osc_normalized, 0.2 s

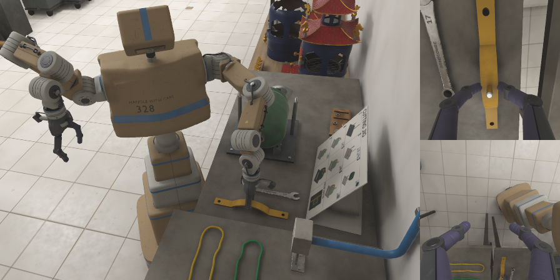R 331 -323 334, -3 0 -100, -88 48 3, 69, tips 0 -44 146, 0 43 147. L 498 246 39, 0 0 -100, 84 -54 0, 24, tips 0 20 146, 0 -21 146. Base. Camera 1260 -55 1066, -74 16 -65, 26 97 -6

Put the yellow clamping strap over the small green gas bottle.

[0.000, 0.000, 0.000, 0.000, 0.000, 0.000, -0.10, 0.000, 0.000, 0.000, 0.000, 0.000, 0.000, -0.001, 0.000, 0.003, 0.000, 0.000, 0.000, 0.87, 0.000, -0.039, -0.027, 0.000, 0.061, -0.040, 0.000, 0.000, 0.000]
